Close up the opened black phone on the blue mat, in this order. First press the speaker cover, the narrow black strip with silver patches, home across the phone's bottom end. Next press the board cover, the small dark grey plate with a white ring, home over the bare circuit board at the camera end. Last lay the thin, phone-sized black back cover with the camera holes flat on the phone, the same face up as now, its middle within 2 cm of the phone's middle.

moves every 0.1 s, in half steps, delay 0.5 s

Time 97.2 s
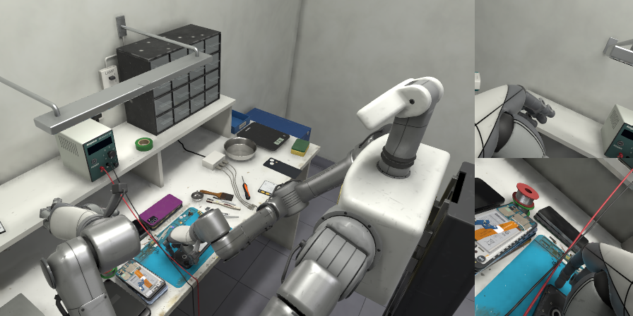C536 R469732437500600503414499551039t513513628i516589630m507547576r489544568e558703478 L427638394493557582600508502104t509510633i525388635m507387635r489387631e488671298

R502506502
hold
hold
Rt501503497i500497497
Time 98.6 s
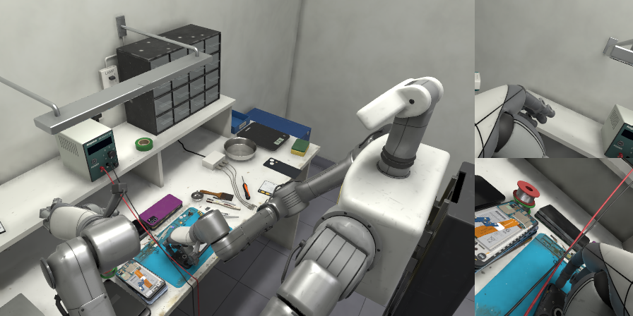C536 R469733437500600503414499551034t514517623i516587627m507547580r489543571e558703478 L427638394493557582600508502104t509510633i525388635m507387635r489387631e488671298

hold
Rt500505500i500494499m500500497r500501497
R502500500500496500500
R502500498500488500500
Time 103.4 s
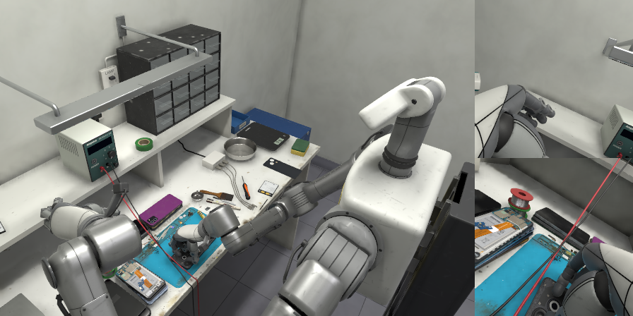C536 R471735438491599489413498549011t517531620i518570622m506547580r489543571e567708483 L427638394493557582600508502104t509510633i525388635m507387635r489387631e488671298

R500520502t501508500i501495499
R500504502t499502504i500501503m499500500r500501500
R502486500t497492507i498513507m500500505r500500504
R502472500t496482509i497523509m500500507r500499506
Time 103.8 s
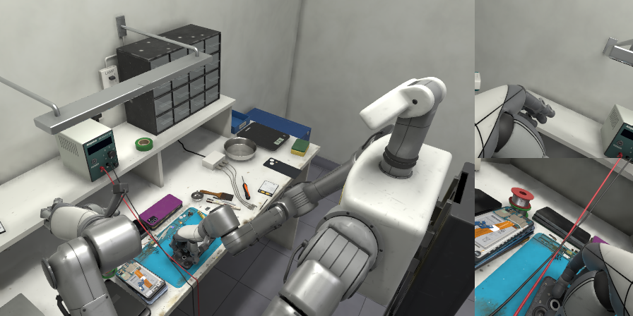C536 R471735438491599489413498549009t517532619i519567621m507547576r489543567e567708482 L427638394493557582600508502104t509510633i525388635m507387635r489387631e488671298

R504462502t496480507i497524507m500500506r500500506e489488507
R516452514500500504500t497483502i499513502
R528446531499502510500t498491500i500504500
R547442559497514523500t499495500m500500501
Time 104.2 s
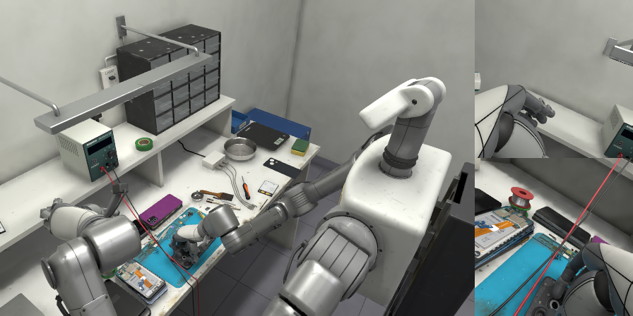C536 R471735438492599489413499549005t517534620i519565621m507547572r489544564e567708482 L427638394493557582600508502104t509510633i525388635m507387635r489387631e488671298

R564444581496526537500t500499500e582530548
R576454592496534547500t500501500i500499500e611538549
R580466591494536553500t500502500e628540539
R580476593495538555500e638538527
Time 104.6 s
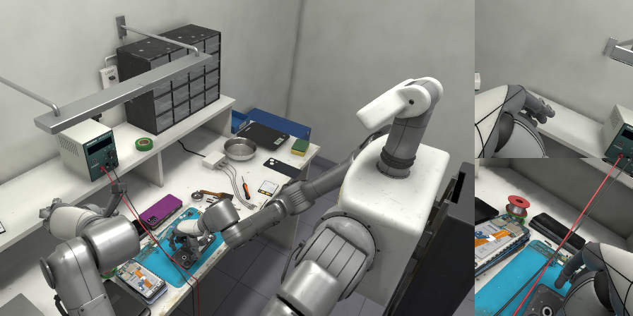C536 R472728439491599489413498550038t513515629i516590631m507547579r489544571e565707484 L427638394493557582600508502104t509510633i525388635m507387635r489387631e488671298

R580482595496538553500e637530520
R581486599497538541500e624518513
R581488601495538529500e606510507
R579488603496540517500e585504504
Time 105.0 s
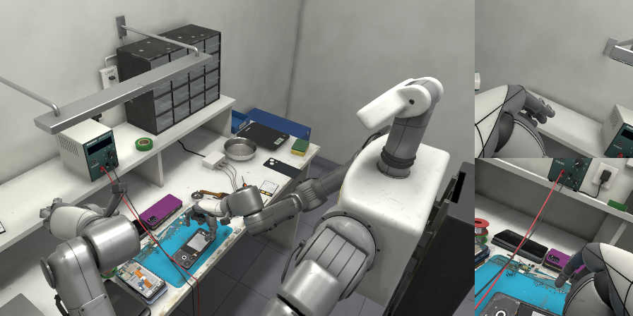C536 R482716454467594490425480562042t513511629i516590630m507547580r489544571e581712493 L427638394493557582600508502104t509510633i525388635m507387635r489387631e488671298

R579492605495542509500e569500502
R577494605495542505500e559498501
R577496605494542503500e552498500
R577500605496542500500e550496500
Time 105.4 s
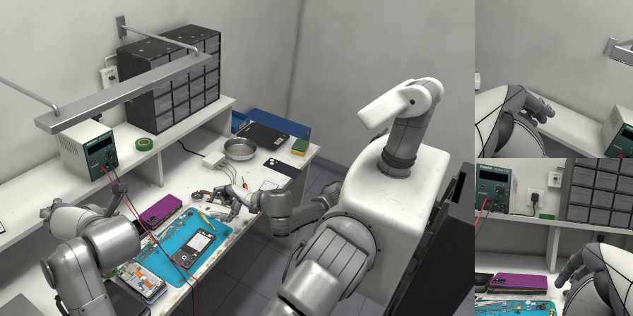C536 R498711474435576501455461580040t513512629i516589630m507547580r489544571e609718498 L427638394493557582600508502104t509510633i525388635m507387635r489387631e488671298

R577502605496542500500e546494500
R577504605494542499500e536494502
R575506606489542493500e523494505
R574508608479544480500e497494512
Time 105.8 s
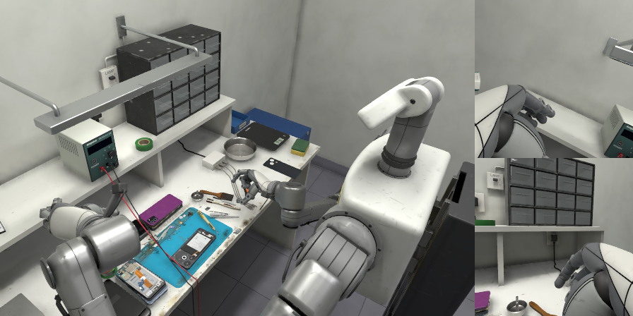C536 R513709496431571517482461590040t513512629i516589630m507547580r489544571e626718499 L427638394493557582600508502104t509510633i525388635m507387635r489387631e488671298

R572508608470542471500e472494520
R567510603464540466500e455492528
R563512601459538465500e437500516
R556512596460536469500e395532452
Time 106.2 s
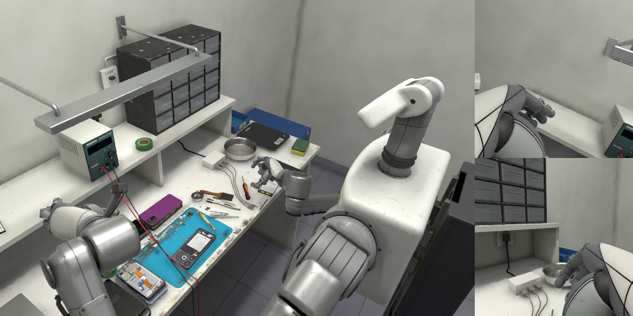C536 R529709518438571532508465593040t513512629i516589630m507547580r489544571e636717500 L427638394493557582600508502104t509510633i525388635m507387635r489387631e488671298

R555516590463536474500e353548405
R554526576469530478500e361530416
R550532564478520483500e415506462
R541530553489512489500e469498496
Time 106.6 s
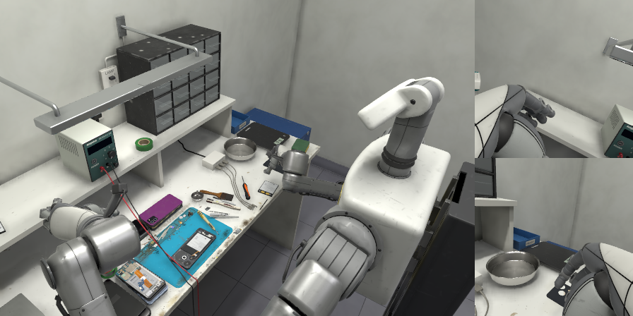C536 R545712540461586531531480593040t513512629i516589630m507547580r489544571e634715504 L427638394493557582600508502104t509510633i525388635m507387635r489387631e488671298

R531522539495506495500
R519512522
hold
R502502502
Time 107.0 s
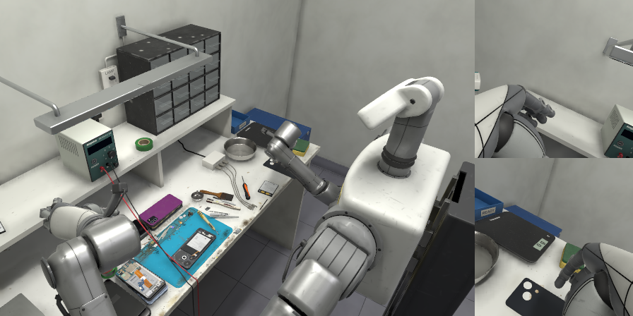C536 R557715558483598513550498587040t513512629i516589630m507547580r489544571e610721491 L427638394493557582600508502104t509510633i525388635m507387635r489387631e488671298

hold
hold
hold
R500512498
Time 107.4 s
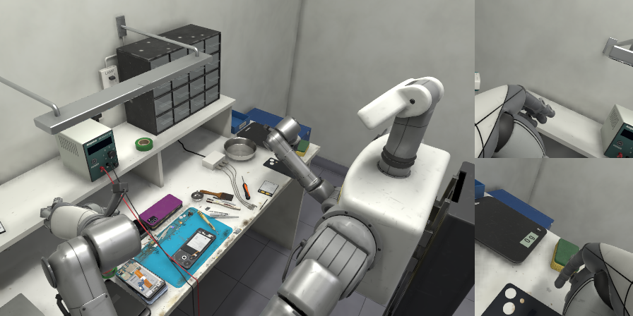C536 R563720566488599507554501584040t513512629i516589630m507547580r489544571e607721492 L427638395493557582600508502104t509510633i525388635m507387635r489387631e488671298

R498526496
R496542497
R498548498
R498542498
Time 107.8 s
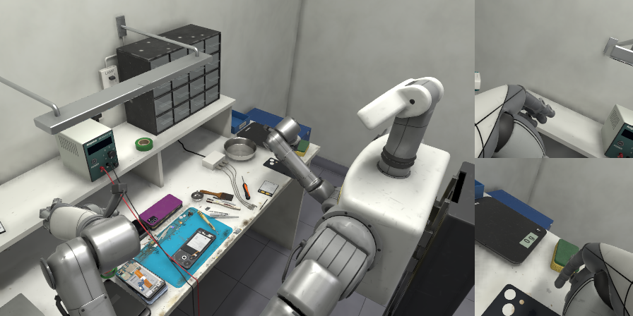C536 R563720567488599508554500584040t513512629i516589630m507547580r489544571e607721491 L427638394493557582600508502104t509510633i525388635m507387635r489387631e488671298

R502532500
R502522500
R502516500
R502510500
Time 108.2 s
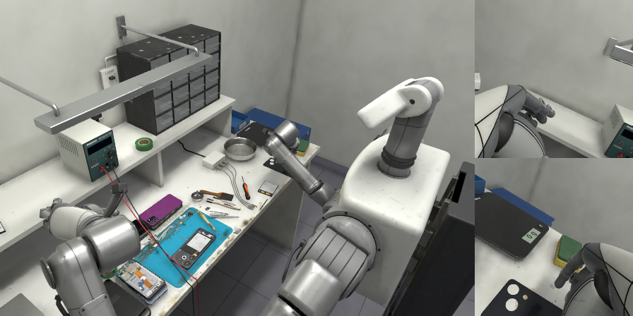C536 R562725566488599508554500584040t513512629i516589630m507547580r489544571e608722489 L427638394493557582600508502104t509510633i525388635m507387635r489387631e488671298

R502508500
R502508500
R502506500
hold
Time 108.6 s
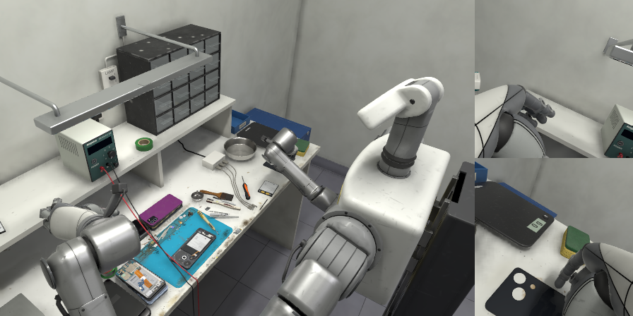C536 R562733566488599508554500584040t513512629i516589630m507547580r489544571e609723486 L427638394493557582600508502104t509510633i525388635m507387635r489387631e488671298

R502506502
hold
hold
Rt501503497i500497497
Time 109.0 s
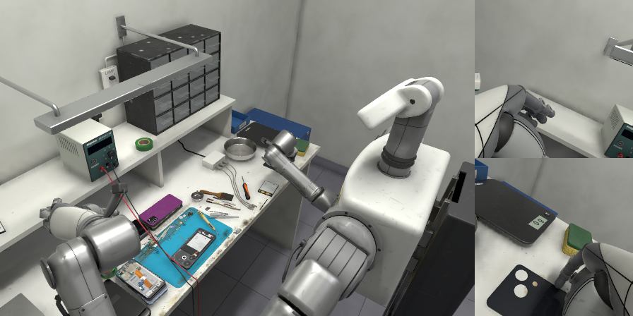C536 R562734566488599508554500584039t513512629i516589630m507547580r489544571e610724485 L427638394493557582600508502104t509510633i525388635m507387635r489387631e488671298

Rt501505495i500495495
R502506500500500500500i500495495
Rt500502501i501495501m500500499
Rt500505502i501491502m500500497r500500497
Rt499505502i501490502m500500496
Rt500506499i501491499r500500497
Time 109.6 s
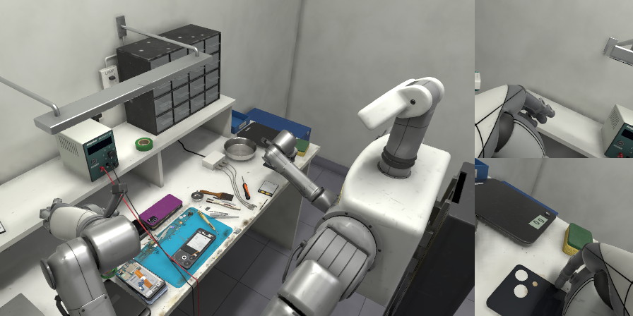C536 R562735566488599507554500584039t513513628i516589630m507547580r489544571e610724485 L427638394493557582600508502104t509510633i525388635m507387635r489387631e488671298

R502502502t500506499m500500497r500500497
R502498502t500506499m500500497r500500497
R502492500
R502484498t500508499m500500497r500500497e499496510
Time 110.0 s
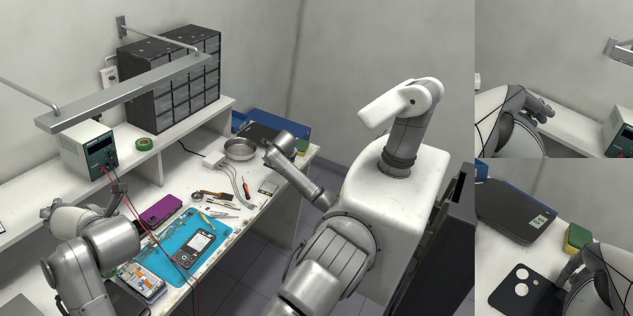C536 R562735566488599508554500584038t513514627i516590629m507547578r489544570e610724485 L427638394493557582600508502104t509510633i525388635m507387635r489387631e488671298

R495474489
R485464476500498500500t501508499m500500497r500501497
R468460455498488500500
R456460437498476500500t501508499m500501498
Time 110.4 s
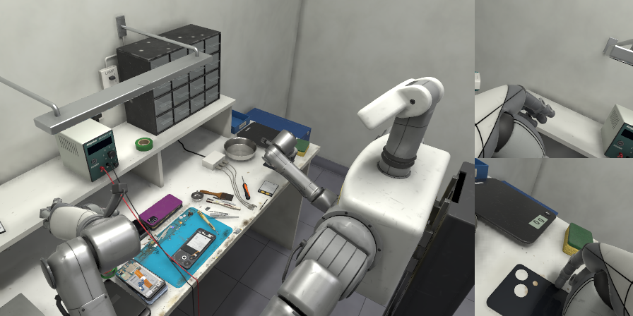C536 R562735566488599507554500584039t513513627i516588628m507547574r489544566e610724485 L427638394493557582600508502104t509510633i525388635m507387635r489387631e488671298

R449466426500468500500e490504481
R448474424500464500500e496504480
R448480422498462500500e493504479
R446484422498462500500e491504477
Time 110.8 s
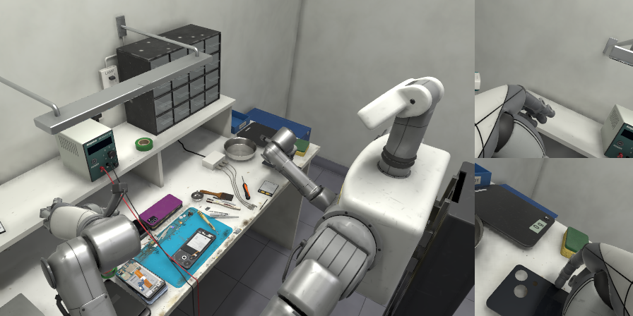C536 R560729562488599507553500585039t513513627i516588628m507547571r489545563e608723485 L427638394493557582600508502104t509510633i525388635m507387635r489387631e488671298

R444486422498464500500e489504477
R444490420498464502500e489504477
R444492420498462502500e489504479
R446492422500462502500e488504481
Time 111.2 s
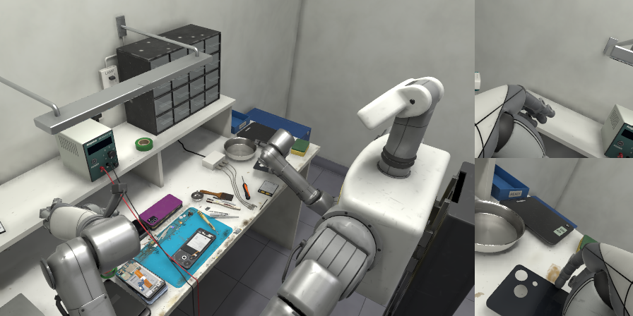C536 R548722547487599504532500595039t513513627i516588628m507548570r489545562e606724482 L427638394493557582600508502104t509510633i525388635m507387635r489387631e488671298

R446494422498462500500e486502482
R446496420498464500500e484500482
R444498420498464502500
R444498422498462502500
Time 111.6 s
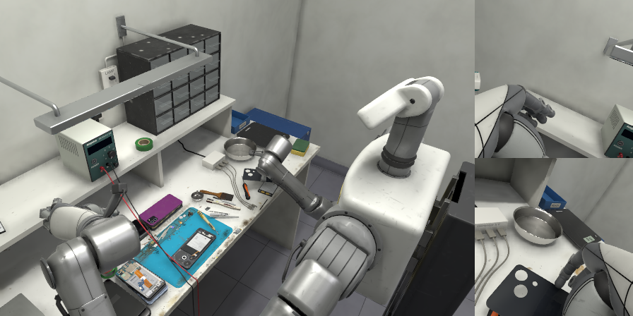C536 R536720530486599501506500600039t513513627i516588628m507548570r489545562e604725477 L427638394493557582600508502104t509510633i525388635m507387635r489387631e488671298

R444498422498462502500
R444500420500464500500e481496490
R444504420498464500500e479496492
R444504420498462500500
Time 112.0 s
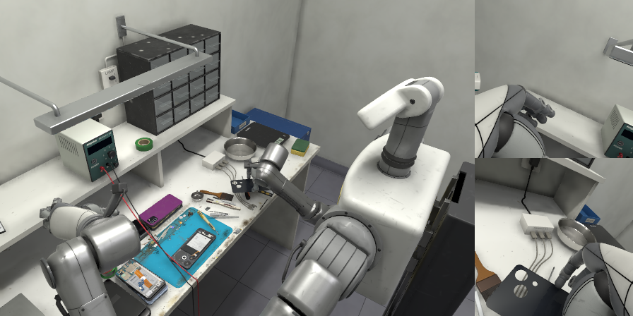C536 R525719513487599497480500598039t513513627i516588628m507548570r489545562e601725473 L427638394493557582600508502104t509510633i525388635m507387635r489387631e488671298

R444504422498462502500
R444504420498462502500e477492511
R444508420498464502500e478486549
R446510422498464502500e473476578
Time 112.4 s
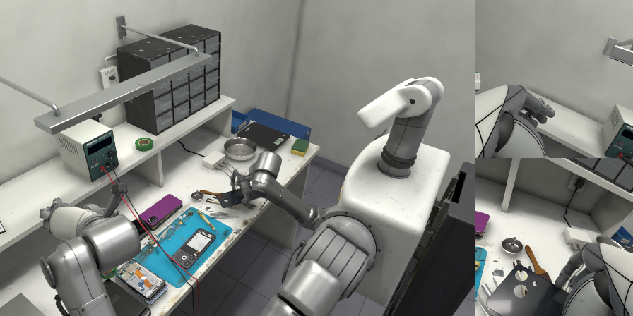C536 R512719496488599494454500589039t513513627i516588628m507548570r489545562e598725469 L427638394493557582600508502104t509510633i525388635m507387635r489387631e488671298

R446512424498464502500e464466585
R444514422498464500500e456458582
R444518420498470500500e444452571
R446520424496478500500e438450556
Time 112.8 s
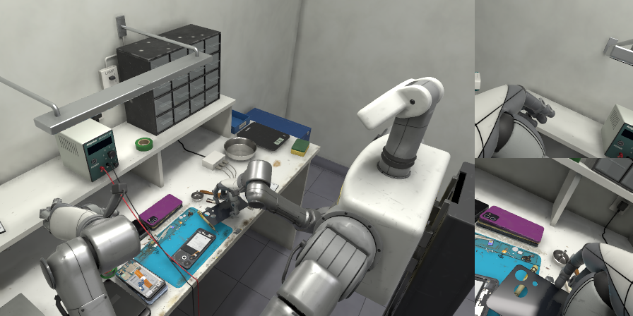C536 R502720482490599491435500576039t513513627i516588628m507548570r489545562e593724469 L427638394493557582600508502104t509510633i525388635m507387635r489387631e488671298

R454522435e445460531
R464522450e460478501
R478518466498500502500
R488512481
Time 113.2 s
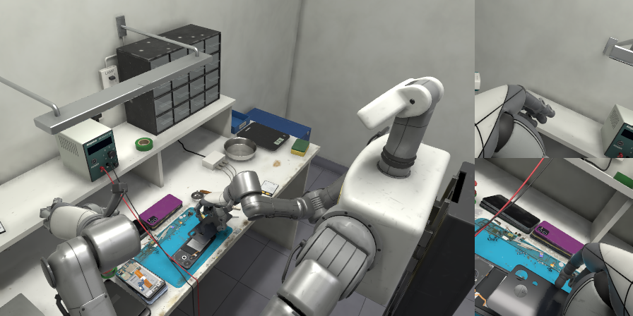C536 R488723463493599489416500554039t513513627i516588628m507548570r489545562e586717485 L427638394493557582600508502104t509510633i525388635m507387635r489387631e488671298

R495504493
hold
hold
hold
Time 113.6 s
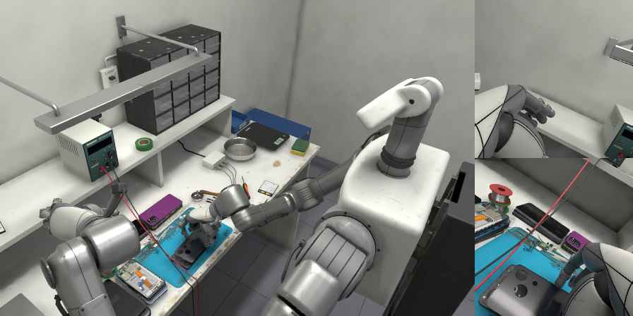C536 R479728450494599488412501548039t513513627i516588628m507548570r489545562e574710491 L427638394493557582600508502104t509510633i525388635m507387635r489387631e488671298

hold
R500506504498502502500
R499512506496504502500
R501514506
R502510504
hold
